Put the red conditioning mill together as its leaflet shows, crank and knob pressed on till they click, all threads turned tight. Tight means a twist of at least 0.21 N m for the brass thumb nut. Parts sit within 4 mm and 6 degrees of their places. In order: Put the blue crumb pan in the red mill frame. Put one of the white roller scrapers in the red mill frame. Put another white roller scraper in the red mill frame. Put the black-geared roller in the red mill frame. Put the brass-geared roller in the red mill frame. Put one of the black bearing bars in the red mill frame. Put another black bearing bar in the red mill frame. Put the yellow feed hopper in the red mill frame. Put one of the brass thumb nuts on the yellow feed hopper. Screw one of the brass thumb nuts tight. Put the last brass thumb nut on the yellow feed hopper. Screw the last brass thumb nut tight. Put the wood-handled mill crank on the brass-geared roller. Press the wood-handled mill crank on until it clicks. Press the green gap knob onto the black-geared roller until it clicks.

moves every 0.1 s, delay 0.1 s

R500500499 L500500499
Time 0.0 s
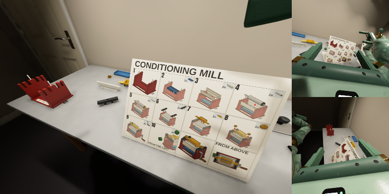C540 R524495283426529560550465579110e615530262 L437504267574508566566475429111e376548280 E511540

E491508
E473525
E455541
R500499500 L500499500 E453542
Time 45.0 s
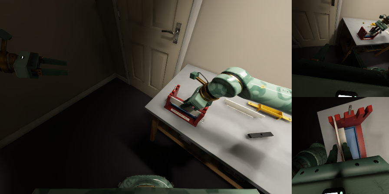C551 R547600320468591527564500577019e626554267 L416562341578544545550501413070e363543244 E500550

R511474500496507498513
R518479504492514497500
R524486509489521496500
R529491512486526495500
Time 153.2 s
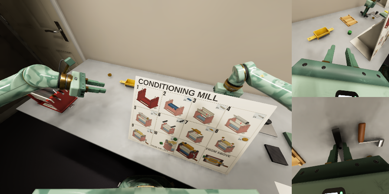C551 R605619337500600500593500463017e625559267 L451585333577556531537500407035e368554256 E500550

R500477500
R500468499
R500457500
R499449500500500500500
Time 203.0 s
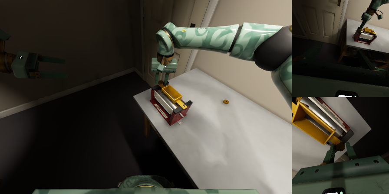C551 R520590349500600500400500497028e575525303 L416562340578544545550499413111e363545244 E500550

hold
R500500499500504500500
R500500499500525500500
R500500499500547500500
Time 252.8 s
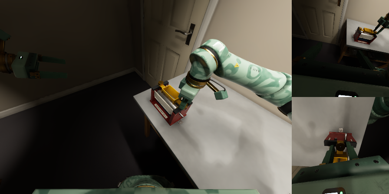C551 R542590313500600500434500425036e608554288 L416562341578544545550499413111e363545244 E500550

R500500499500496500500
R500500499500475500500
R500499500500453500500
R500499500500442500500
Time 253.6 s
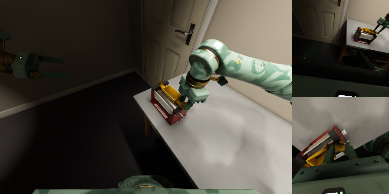C551 R542591313501600500539500408036e609545288 L416562341578544545550499413111e363545244 E500550

R501499500500440501500
R500500500500440501500
R500500499500439500500
R500499499500439500500
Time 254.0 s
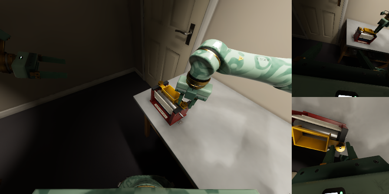C551 R542591313500600500596500472036e610539288 L416562341578544545550499413111e363545244 E500550

R500499500499440500500
R500499500499440500500
R500499500500440500500
R500499499500439501500
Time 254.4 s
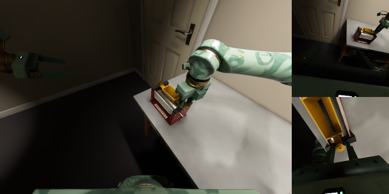C551 R542590313501600500582499557036e610534287 L416562341578544545550499413111e363545244 E500550

R500499499499440501500
R500500500499440500500
R500500500500439500500
R501499499499439500500
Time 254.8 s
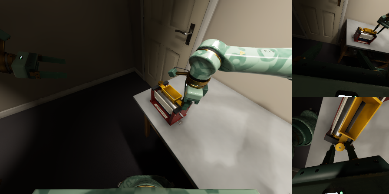C551 R542591313501600500508500600036e609529287 L416562341578544545550499413111e363545244 E500550

R501499499499440500500
R500499500499440500500
R500500500499440500500
R500499500499440501500
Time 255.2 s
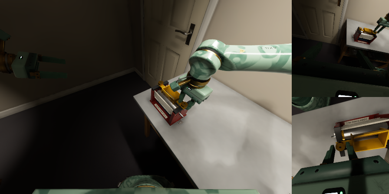C551 R542590313501600500428500569036e609525287 L416562341578544545550499413111e363545244 E500550

R500499499500439501500
R500499499500439500500
R500500500500444500464
R500500500499464500500
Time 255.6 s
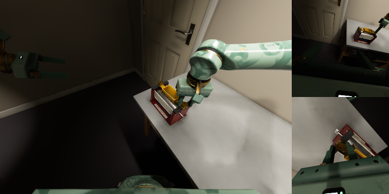C551 R542590313500600501401500488036e608522286 L416562341578544545550499413111e363545244 E500550

hold
hold
R501500500500504500500
R501500500500525499500
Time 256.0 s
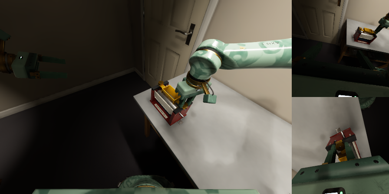C551 R542590313500600500405500467028e608522286 L416562341578544545550499413111e363545244 E500550

R501500500501548499500
R501500500501559499500
R501500499501560500500
R501500499501560500500
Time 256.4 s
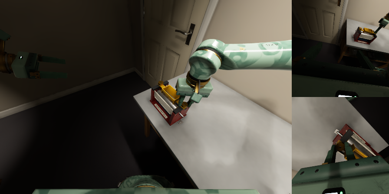C551 R542590313500600500406500534028e609525287 L416562341578544545550499413111e363545244 E500550

R500500500501561500500
R500500500501561500500
R500500500501560500500
R500499500501560500500
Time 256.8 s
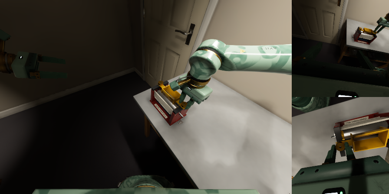C550 R542590313500600500467500594028e610529287 L416562341578544545550499413111e363545244 E500550

R500499500501560500500
R500499501501561500500
R500499501501561499500
R500499501501561499500
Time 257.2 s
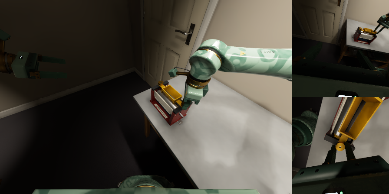C550 R542590312500600499552500586028e610534287 L416562341578544545550499413111e363545244 E500550

R500499501502560499500
R500499502502560499500
R500499502502560499500
R500499502501561499500
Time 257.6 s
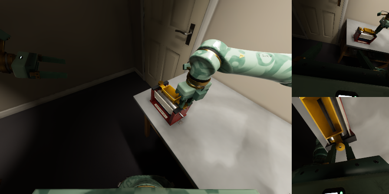C550 R542590312500600499599500515028e610539288 L416562341578544545550499413111e363545244 E500550

R501499502501561499500
R501499502501561499500
R501499502501560499500
R501499501501560499500
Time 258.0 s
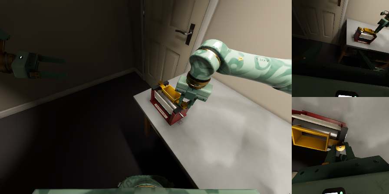C550 R542590312500600500574500433028e610544288 L416562341578544545550499413111e363545244 E500550

R501499501501561499500
R502499501501561499500
R502499501501561499500
R502499500501560499500
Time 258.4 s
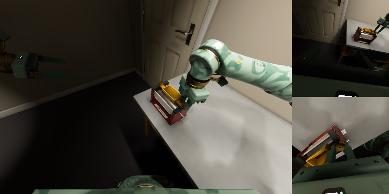C551 R542590313500600500495500400028e609550288 L416562341578544545550499413111e363545244 E500550

R501499500501556499500
R501499500500536499500
R501499500500514500500
hold
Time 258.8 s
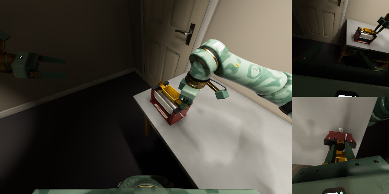C551 R542590313500600500435500424028e608554288 L416562341578544545550499413111e363545244 E500550

hold
R501499499500499500510
R501499499500499500508
R501500499500496500500
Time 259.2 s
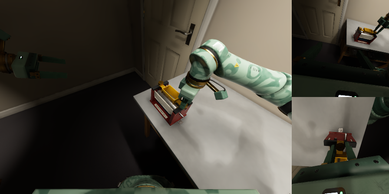C551 R542590313500600500435500424038e608554288 L416562341578544545550499413111e363545244 E500550

R500500500500475500500
R500499500500453500500
R500499500500442500500
R500499499500439500500
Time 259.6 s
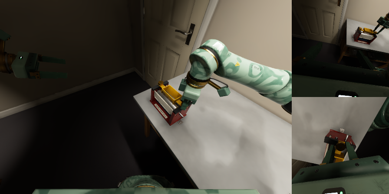C551 R542590313500600500475500403036e609550288 L416562341578544545550499413111e363545244 E500550

R500499499500439500500
R500499500499440500500
R501499500499440500500
R501499500499440501500
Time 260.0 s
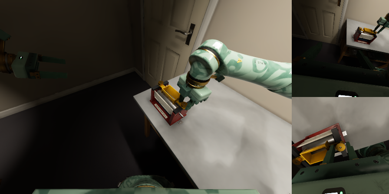C551 R542590313501600500559500419036e609543288 L416562341578544545550499413111e363545244 E500550

R500500499500439501500
R500500500500439501500
R500499500500439500500
R500499500500440500500
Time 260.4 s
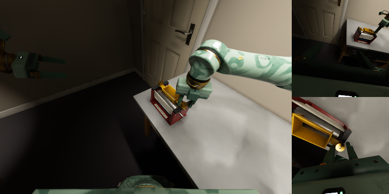C551 R542591313500600500600500495036e610538288 L416562341578544545550499413111e363545244 E500550

R500499499499440500500
R500499499499440500500
R500499500499439500500
R500500500499439501500
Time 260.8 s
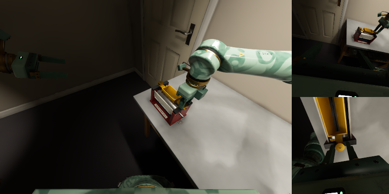C551 R542590313501600500567499574036e610532288 L416562341578544545550499413111e363545244 E500550

R500500500500440501500
R501499499500440501500
R501499499499440500500
R500499499499439500500
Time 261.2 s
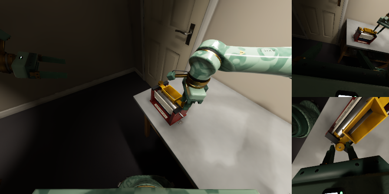C551 R542590313500600500485500599036e610528287 L416562341578544545550499413111e363545244 E500550

R499499500500439500500
R500500500500440500500
R500500499499440500500
R500499500499439500500
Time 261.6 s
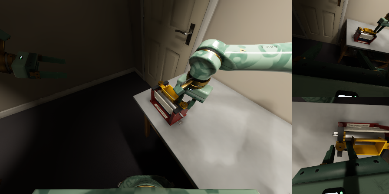C551 R542591313500600501414500551036e609524287 L416562341578544545550499413111e363545244 E500550

R500499500499439500500
R500499500499444500464
R500500499500464500500
hold
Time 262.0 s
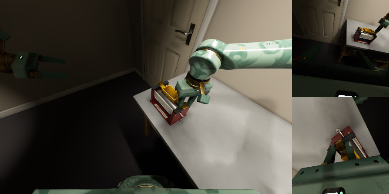C551 R542590313500600500404500471028e608521287 L416562341578544545550499413111e363545244 E500550

R501500499500498500500
R501500499500504500500
R501500499500523500500
R501500499500544500500
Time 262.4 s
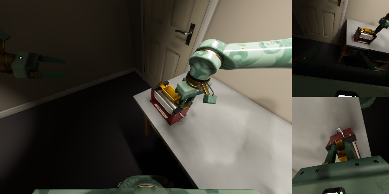C551 R542590313500600501404500471028e608522286 L416562341578544545550499413111e363545244 E500550

R501500499500555500500
R501500499500557500500
R501499499501557500500
R500499499501557499500
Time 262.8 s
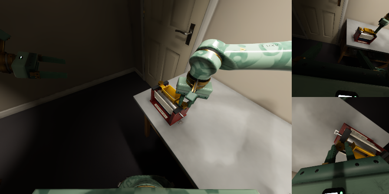C551 R542590313500600500412500548028e609525287 L416562341578544545550499413111e363545244 E500550

R500499500500556500500
R500499500500556500500
R500499500501557500500
R500499500501557500500
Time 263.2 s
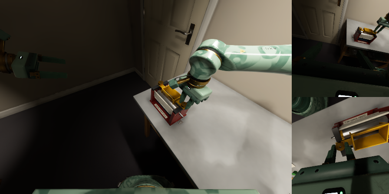C550 R542590313500600500475500597028e610529287 L416562341578544545550499413111e363545244 E500550

R500499500501556500500
R499499501501556500500
R499499501501556499500
R500499501501557499500
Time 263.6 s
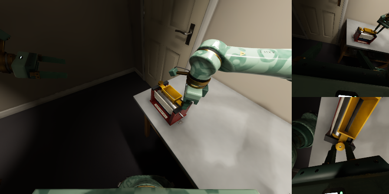C550 R542590312500600499555500584028e610534288 L416562341578544545550499413111e363545244 E500550

R500499501502557500500
R500499502502556500500
R500499502502556499500
R500499502501557499500
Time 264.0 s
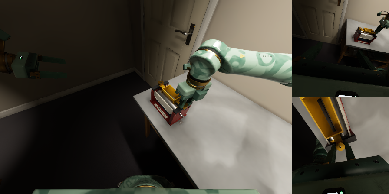C550 R542590312500600499599500517027e610538288 L416562341578544545550499413111e363545244 E500550

R500499502501557499500
R501499502501556499500
R501499502502556499500
R501499502501557499500
